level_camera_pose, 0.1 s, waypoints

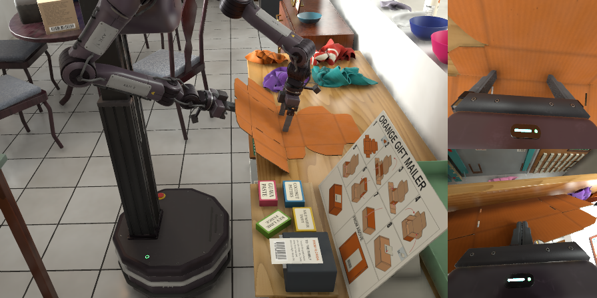R 28 711 1273, 83 44 33, -29 -17 94, 0. L 194 804 1337, -21 98 0, 0 0 -100, 110. Base. Camera 1560, -2 57 82, 100 4 0
R507678568583544533471483594000 L549701584479598500500500400110 B500500500

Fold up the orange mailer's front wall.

R523665569583544533471483594005 L548702584479598500499500400110
